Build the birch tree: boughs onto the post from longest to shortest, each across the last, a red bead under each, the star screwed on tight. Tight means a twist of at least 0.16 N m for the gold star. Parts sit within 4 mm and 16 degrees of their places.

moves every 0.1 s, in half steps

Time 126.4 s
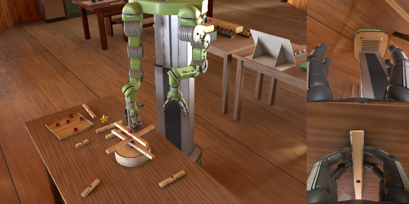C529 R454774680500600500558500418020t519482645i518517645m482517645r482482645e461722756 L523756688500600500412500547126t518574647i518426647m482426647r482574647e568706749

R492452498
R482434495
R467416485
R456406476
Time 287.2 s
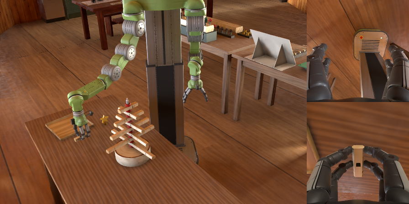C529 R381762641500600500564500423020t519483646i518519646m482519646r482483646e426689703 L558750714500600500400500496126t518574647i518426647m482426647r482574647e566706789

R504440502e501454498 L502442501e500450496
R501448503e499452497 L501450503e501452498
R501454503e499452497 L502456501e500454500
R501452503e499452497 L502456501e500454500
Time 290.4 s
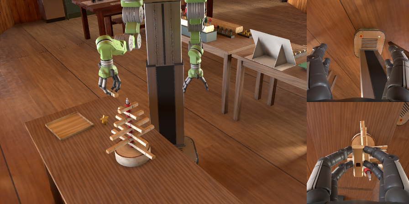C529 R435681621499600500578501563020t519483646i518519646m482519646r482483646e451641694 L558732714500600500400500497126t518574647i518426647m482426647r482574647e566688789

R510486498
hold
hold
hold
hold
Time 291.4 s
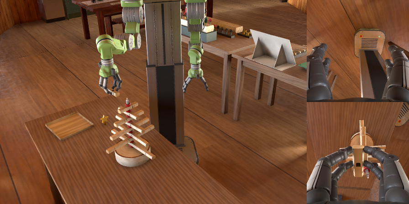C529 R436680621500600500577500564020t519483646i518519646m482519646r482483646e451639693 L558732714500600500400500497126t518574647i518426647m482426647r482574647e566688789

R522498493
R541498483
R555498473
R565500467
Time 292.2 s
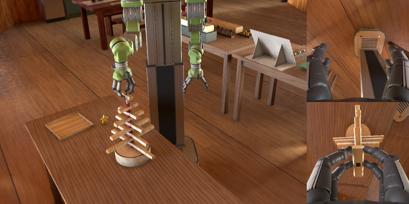C529 R454682611499600500576500565020t519483646i518519646m482519646r482483646e459639686 L558732714500600500400500497126t518574647i518426647m482426647r482574647e566688789

R504524502
R498524504
R498520504
R499510502
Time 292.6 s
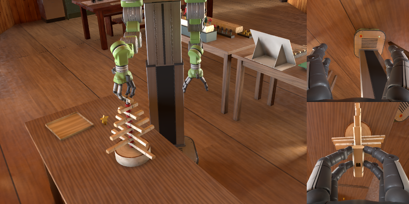C529 R454687611500600499575501566020t519483646i518519646m482519646r482483646e459643686 L558732714500600500400500496126t518574647i518426647m482426647r482574647e566688789

hold
hold
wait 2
R501506503
R501512503
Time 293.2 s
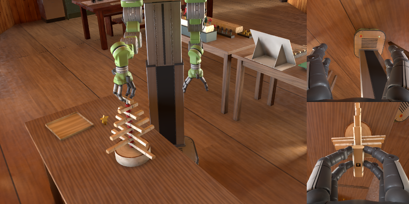C529 R454688611500600499576501566020t519483646i518519646m482519646r482483646e459644686 L558732714500600500400500496126t518574647i518426647m482426647r482574647e566688789

R501516503
R501514503
hold
hold
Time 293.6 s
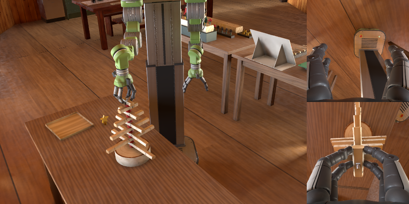C529 R454691611500600500576501566020t519483646i518519646m482519646r482483646e459646687 L558732714500600500400500497126t518574647i518426647m482426647r482574647e566688789

hold
Rt500509497i500486495m500487496r500512496
R500500504t500501500i500499500m500499500r500501500
Rt500499500i500501500m500501500r500499500
R501500503t500499500i500501500m500502500r500499500
hold
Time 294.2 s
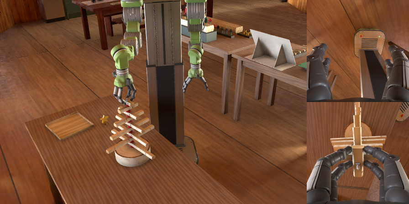C529 R454691611500600499576501566024t519481647i518521647m482521646r482480646e459646687 L558732714500600500400500496126t518574647i518426647m482426647r482574647e566688789

hold
R500494504t500500499
R500482504r500501499
R494466511m500499499
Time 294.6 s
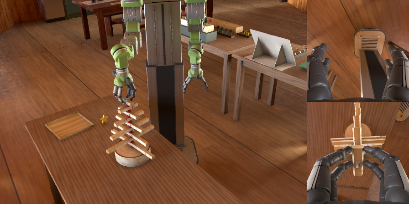C529 R454689611500600500575500566025t519480646i518521647m482521646r482480646e459645687 L558732714500600500400500497126t518574647i518426647m482426647r482574647e566688789

R483448523m500498500
R468448546500492500500t500499500m500499500r500499500
R454462573501482498500m500500501
R445482593503472499500t500499501r500498501
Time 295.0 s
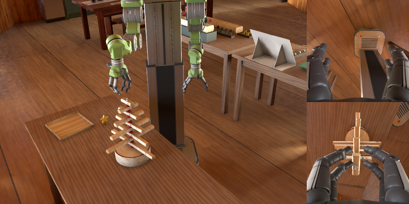C529 R447680622500600499570501571025t519480646i518521647m482520646r482480646e457642694 L558732714500600500400500497126t518574647i518426647m482426647r482574647e566688789

R442498600502468501500
R443512601502464501500m500501500
R446522600504462500500
R448532597504460500500e490534574
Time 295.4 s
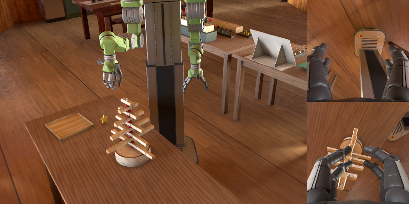C529 R435683642500600499550501587025t519479647i518521647m482521647r482479646e454644712 L558732714500600500400500497126t518574647i518426647m482426647r482574647e566688789

R450544593504460502500e494556567 Le502496501
R451554587502460501500e495564563
R453560584502460501500
R456574581503460499500
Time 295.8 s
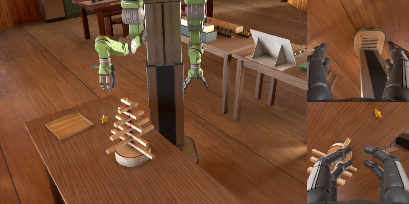C529 R425695660500600499523501597025t519479647i518521647m482521647r482479646e453656726 L558732714500600500400500497126t518574647i518426647m482426647r482574647e566688788

R460578574502462501500
R464586567502464501500
R469590563502464501500
R471594557502464501500
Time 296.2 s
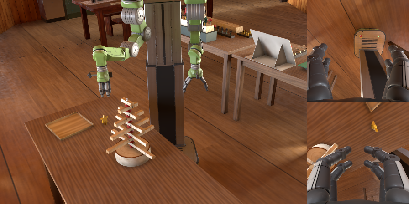C529 R418712673501600500497500600025t519479647i518521647m482521647r482479646e454666737 L558732714500600500400500497126t518574647i518426647m482426647r482574647e566688788

R472596553501466503500
R473598551499466502500
R473598551500466500500
R473598554500468500500
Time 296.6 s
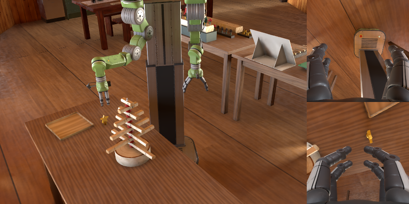C529 R412733683501600500472500596025t519479647i518521647m482521647r482479646e457674744 L558732714500600500400500497126t518574647i518426647m482426647r482574647e566688788

R472596553499468502500
R474590548499468502500
R478578541499472502500
R483560532499480502500
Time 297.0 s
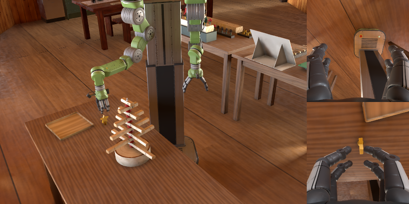C529 R407751693501600500453500588025t519479647i518521647m482521647r482479646e459680748 L558732714500600500400500497126t518574647i518426647m482426647r482574647e566688788

R488540523499486502500
R495522513499492502500
hold
hold
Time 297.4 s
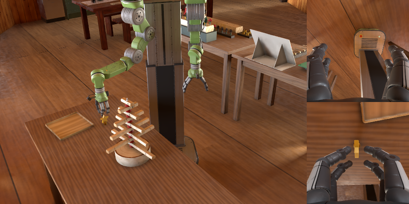C529 R406755695500600500449500586025t519479647i518521647m482521647r482479646e459682749 L558732714500600500400500496126t518574647i518426647m482426647r482574647e566688788

hold
R500500500
hold
R500506500
R501512498500502500500
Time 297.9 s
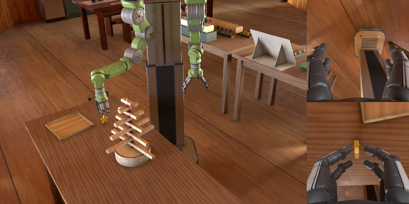C529 R406756695500600500449500586025t519479647i518521647m482521647r482479646e459682749 L558732714500600500400500497126t518574647i518426647m482426647r482574647e566688788

R501526498
R499534497500502500500
R501540498
R501534498
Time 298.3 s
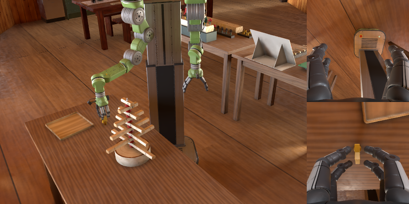C529 R406763694500600500450500587025t519479647i518521647m482521647r482479646e458684748 L558732714500600500400500497126t518574647i518426647m482426647r482574647e566688788

R502526501
R501516503
R501508503
hold
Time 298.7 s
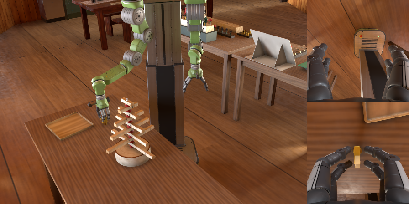C529 R406766694500600500450500587025t519479647i518521647m482521647r482479646e458685748 L558732714500600500400500497126t518574647i518426647m482426647r482574647e566688788

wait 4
R501500498
hold
hold
hold
Rt500505500i500495500m500495500r500505500
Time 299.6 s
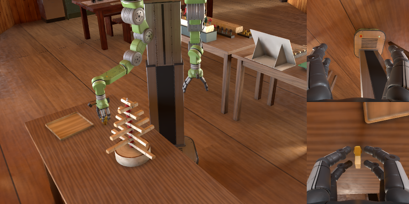C529 R406767694500600500450500587025t519479647i518521647m482521647r482479646e458685748 L558732714500600500400500497126t518574647i518426647m482426647r482574647e566688788

hold
Rt500506500i500495500m500495500r500505500
Rt500506500i500495500m500495500r500505500
Rt500505500i500495500m500495500r500505500
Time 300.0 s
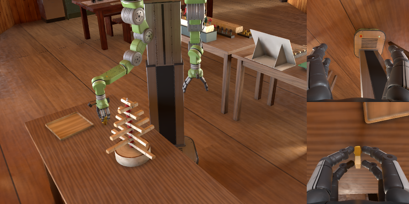C529 R406767694500600500450500587013t519486647i518515647m482516647r482484647e458685748 L558732714500600500400500497126t518574647i518426647m482426647r482574647e566688788

Rt500506500i500495500m500495500r500505500
Rt500501500i500499500m500495500r500505500
Rt500502499i500497499m500498499r500502499
Rt500511494i500484492m500485493r500514493
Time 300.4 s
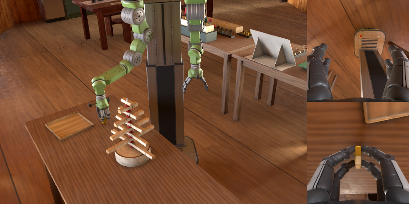C529 R406766694500600500450500587009t519488647i518514647m482513647r482487647e458685748 L558732714500600500400500497126t518574647i518426647m482426647r482574647e566688788

Rt499520489i500471484m500474485r500527485
Rt499525485i500465478m500466479r500534479
Rt500524486i500466479m500467480r500533480
R500492500t500523487i500466480r500532481
